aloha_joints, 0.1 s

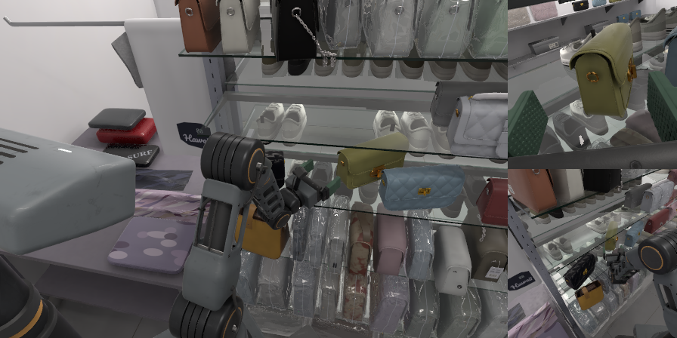R joints 55 29 130 -153 79 -9, 276 -463 109, 13 -98 14, -99 -13 -2, 94. Torso joints 595. Camera -305 42 781, 69 -34 -64, -51 -86 -9
[0.968, 0.506, 2.265, -2.664, 1.379, -0.148, 1.00, 0.595]

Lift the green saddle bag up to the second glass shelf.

[0.927, 0.555, 2.160, -2.519, 1.338, -0.229, 1.00, 0.595]
